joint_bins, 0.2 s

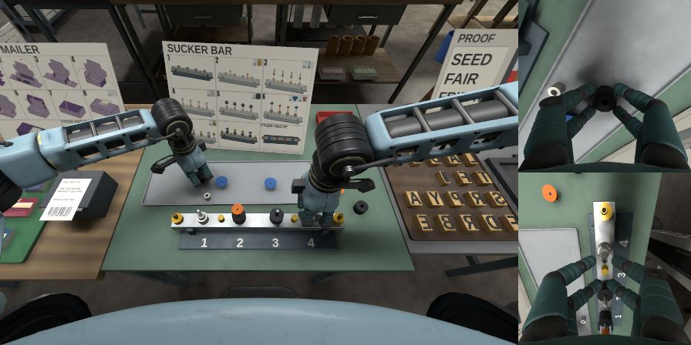R joints 109 43 -114 137 -88 73 91, 311 -113 113, 0 0 -100, -100 0 0, 20, tips 19 -19 131, 19 17 131, -19 10 128, -19 -11 128. L joints 72 47 -88 104 -105 82 96, 453 179 27, 0 0 -100, 78 62 0, 24, tips 19 20 131, 19 -20 131, -19 -21 130, -19 20 131. Torso joints 734. Base. Head 0 57. Camera 124 0 561, 54 0 -84, 0 -100 0

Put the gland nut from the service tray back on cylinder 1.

132 136 131 129 133 133 96 68 128 124 128 128 133 128 128 135 129 128 120 129 128 128 128 127 128 128 127 39 128 126 129 128 127 129 128 127 129 128 128 130 128 128 128 128 128 128
